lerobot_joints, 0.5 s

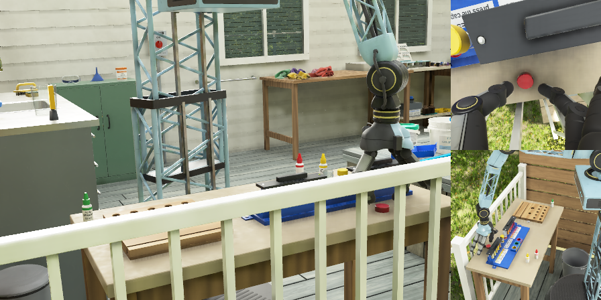R joints 10 80 8 83 -27 19 -40, 731 -45 44, -1 -1 -100, 54 84 -1, 43, tips 0 -34 176, 30 123 159, 0 32 178, -30 123 158. Torso joints 880. Camera 1372 -1140 432, -72 66 -21, 68 73 -5
{"j1.pos": 9.6, "j2.pos": 79.9, "j3.pos": 8.1, "j4.pos": 83.5, "j5.pos": -27.1, "j6.pos": 19.3, "j7.pos": -39.8, "grip.pos": 28, "thumb_x.pos": 0.0, "thumb_y.pos": -34.2, "thumb_z.pos": 175.7, "index_x.pos": 30.3, "index_y.pos": 122.7, "index_z.pos": 158.8, "middle_x.pos": 0.0, "middle_y.pos": 32.3, "middle_z.pos": 178.2, "ring_x.pos": -30.3, "ring_y.pos": 123.3, "ring_z.pos": 158.3, "t1.pos": 879.8}

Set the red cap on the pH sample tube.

{"j1.pos": 9.6, "j2.pos": 81.9, "j3.pos": 8.0, "j4.pos": 81.8, "j5.pos": -27.2, "j6.pos": 18.9, "j7.pos": -40.0, "grip.pos": 29, "thumb_x.pos": 0.0, "thumb_y.pos": -34.4, "thumb_z.pos": 175.4, "index_x.pos": 30.3, "index_y.pos": 124.8, "index_z.pos": 156.8, "middle_x.pos": 0.0, "middle_y.pos": 32.8, "middle_z.pos": 177.9, "ring_x.pos": -30.3, "ring_y.pos": 125.6, "ring_z.pos": 156.7, "t1.pos": 879.8}
